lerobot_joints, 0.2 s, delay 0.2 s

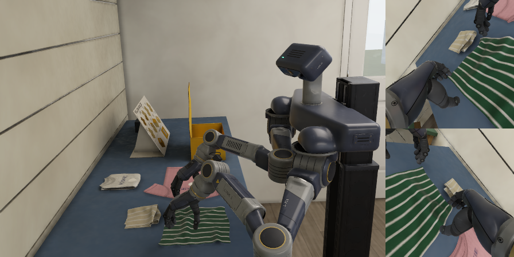R joints -75 81 88 116 -49 -76 -63, 462 -76 76, 2 0 -100, 94 33 2, 63, tips 15 8 125, 21 85 125, 4 85 125, -13 86 122, -27 85 110. L joints 51 70 -81 116 50 -77 40, 471 128 77, 2 0 -100, -94 35 -2, 62, tips 15 -8 124, 21 -85 125, 4 -86 125, -13 -86 121, -27 -88 109. Torso joints 478. Base. Camera 403 1216 728, 2 -96 -29, -100 -1 -4
{"right_j1.pos": -74.5, "right_j2.pos": 81.3, "right_j3.pos": 88.4, "right_j4.pos": 115.9, "right_j5.pos": -49.2, "right_j6.pos": -76.2, "right_j7.pos": -62.8, "right_grip.pos": 65, "right_thumb_x.pos": 15.0, "right_thumb_y.pos": 7.7, "right_thumb_z.pos": 124.6, "right_index_x.pos": 21.2, "right_index_y.pos": 85.3, "right_index_z.pos": 125.4, "right_middle_x.pos": 3.8, "right_middle_y.pos": 85.4, "right_middle_z.pos": 125.1, "right_ring_x.pos": -12.7, "right_ring_y.pos": 85.6, "right_ring_z.pos": 121.6, "right_little_x.pos": -26.7, "right_little_y.pos": 85.4, "right_little_z.pos": 110.2, "left_j1.pos": 50.9, "left_j2.pos": 69.8, "left_j3.pos": -80.7, "left_j4.pos": 115.8, "left_j5.pos": 50.4, "left_j6.pos": -77.1, "left_j7.pos": 39.8, "left_grip.pos": 65, "left_thumb_x.pos": 15.3, "left_thumb_y.pos": -8.2, "left_thumb_z.pos": 124.0, "left_index_x.pos": 21.2, "left_index_y.pos": -84.9, "left_index_z.pos": 125.4, "left_middle_x.pos": 3.6, "left_middle_y.pos": -85.6, "left_middle_z.pos": 125.5, "left_ring_x.pos": -12.8, "left_ring_y.pos": -85.8, "left_ring_z.pos": 121.4, "left_little_x.pos": -27.3, "left_little_y.pos": -88.1, "left_little_z.pos": 109.2, "t1.pos": 477.6, "forward.pos": 0.0, "left.pos": 0.0, "turn_left.pos": 0.0}

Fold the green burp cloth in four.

{"right_j1.pos": -75.8, "right_j2.pos": 81.7, "right_j3.pos": 87.5, "right_j4.pos": 117.3, "right_j5.pos": -50.3, "right_j6.pos": -76.9, "right_j7.pos": -62.5, "right_grip.pos": 65, "right_thumb_x.pos": 15.1, "right_thumb_y.pos": 7.8, "right_thumb_z.pos": 124.6, "right_index_x.pos": 21.2, "right_index_y.pos": 85.5, "right_index_z.pos": 125.4, "right_middle_x.pos": 3.9, "right_middle_y.pos": 85.8, "right_middle_z.pos": 125.1, "right_ring_x.pos": -12.6, "right_ring_y.pos": 85.7, "right_ring_z.pos": 121.5, "right_little_x.pos": -27.2, "right_little_y.pos": 88.0, "right_little_z.pos": 109.1, "left_j1.pos": 50.9, "left_j2.pos": 70.3, "left_j3.pos": -79.8, "left_j4.pos": 117.0, "left_j5.pos": 51.5, "left_j6.pos": -78.7, "left_j7.pos": 40.4, "left_grip.pos": 65, "left_thumb_x.pos": 15.4, "left_thumb_y.pos": -8.3, "left_thumb_z.pos": 124.0, "left_index_x.pos": 21.2, "left_index_y.pos": -85.1, "left_index_z.pos": 125.4, "left_middle_x.pos": 3.6, "left_middle_y.pos": -85.8, "left_middle_z.pos": 125.5, "left_ring_x.pos": -12.7, "left_ring_y.pos": -86.0, "left_ring_z.pos": 122.0, "left_little_x.pos": -27.2, "left_little_y.pos": -88.2, "left_little_z.pos": 109.2, "t1.pos": 477.6, "forward.pos": 0.2, "left.pos": 0.0, "turn_left.pos": 0.0}
